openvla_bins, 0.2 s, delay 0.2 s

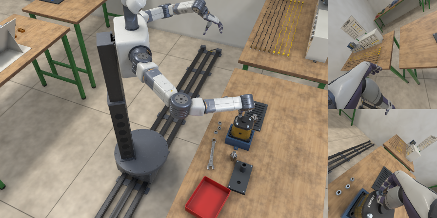R 421 29 1587, 3 69 72, 36 -68 64, 4, tips 16 34 124, 16 61 125, 7 45 63, -10 43 56, -22 42 51. L 330 -519 1952, 3 69 73, -99 14 -9, 96, tips 15 12 123, 21 -106 124, 4 -106 125, -13 -107 122, -28 -104 102. Base. Camera 1372, -3 -69 -73

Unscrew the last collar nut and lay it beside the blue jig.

128 126 126 128 128 128 0 128 128 128 128 128 128 128 128 128 128 128 128 128 128 128 128 128 128 128 128 128 255 128 128 128 128 128 128 128 128 128 128 128 128 128 128 128 128 128 128
